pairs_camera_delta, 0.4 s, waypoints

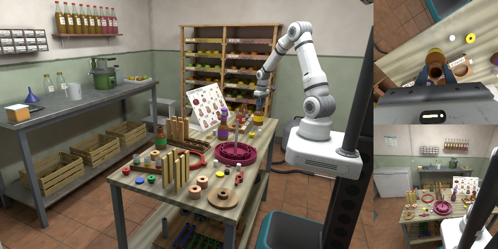R 503 -117 1658, 0 94 35, -77 23 -60, 37. Base. Camera 647, 0 -93 -35

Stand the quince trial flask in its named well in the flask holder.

position x=-40 y=-9 z=-25 rotation rx=+0.0 ry=+24.3 rz=+9.3 grip=-8
